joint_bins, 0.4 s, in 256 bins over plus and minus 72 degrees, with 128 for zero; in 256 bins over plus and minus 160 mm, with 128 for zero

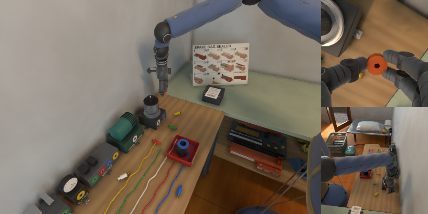R joints 111 23 -124 84 -67 22 -149, 891 -153 143, 0 0 -100, 49 -87 0, 21, tips 0 -21 174, 15 22 177, -15 23 177. Torso joints 680. Camera 399 527 725, 46 -61 -64, -82 -57 -5

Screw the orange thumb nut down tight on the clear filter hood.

134 121 133 125 121 135 131 11 128 128 128 128 128 128 128 128 128 128
